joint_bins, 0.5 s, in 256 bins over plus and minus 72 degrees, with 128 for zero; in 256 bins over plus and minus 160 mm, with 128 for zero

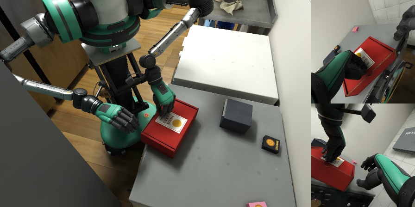R joints 37 79 -58 127 -42 -20 116, 501 -170 121, 60 38 -70, 64 29 71, 41, tips 15 19 124, 21 75 126, 4 75 125, -12 75 122, -27 77 109. L joints 110 17 -114 105 58 -71 110, 495 -28 86, 3 -7 -100, -98 -18 -2, 0, tips 15 -43 123, 22 -52 125, 4 -48 124, -13 -51 122, -28 -53 110. Torso joints 267. Base. Camera 846 -299 720, -50 35 -79, 57 82 0

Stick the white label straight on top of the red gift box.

128 128 128 128 128 128 128 108 128 128 128 128 128 128 128 128 128 128 128 128 128 128 128 125 132 128 114 130 136 113 0 129 122 126 127 131 127 128 130 128 128 128 128 128 128 128 128 128 128 128
